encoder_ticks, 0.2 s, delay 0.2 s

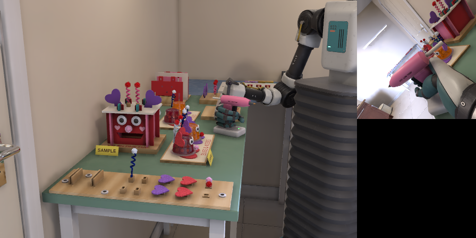R joints 1 19 106 97 -55 13, 441 -78 80, -10 99 -8, 99 11 7, 0, tips -2 24 121, 19 34 102, 5 35 102, -8 23 76, -21 41 103. Torso joints 360. Base. Camera 1199 1022 434, -42 -87 -27, -90 43 0
2055,2259,3255,3157,1417,2190,0,-2,24,121,19,34,102,5,35,102,-8,23,76,-21,41,103,360,0,0,2048

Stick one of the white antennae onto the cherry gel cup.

2057,2301,3244,3202,1426,2181,71,9,-8,123,22,81,125,4,79,123,-12,88,120,-25,98,105,360,0,0,2048
